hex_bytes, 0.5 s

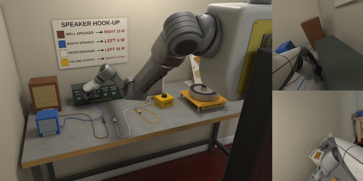R 511 214 1263, -73 50 47, 59 12 80, 104, tips 9 -10 133, 25 112 135, 7 113 135, -11 113 131. L -294 621 1165, -11 97 23, 91 1 42, 0, tips 18 -39 122, 19 -60 124, 7 -49 67, -11 -46 60. Base. Camera 675, 0 43 90, 100 -1 0

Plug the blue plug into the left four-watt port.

80780A81D8008008000008008008008008008008008008008008008007C57F1808800800800FF97CC99F8D77A768390A8008008008008008008058017FD
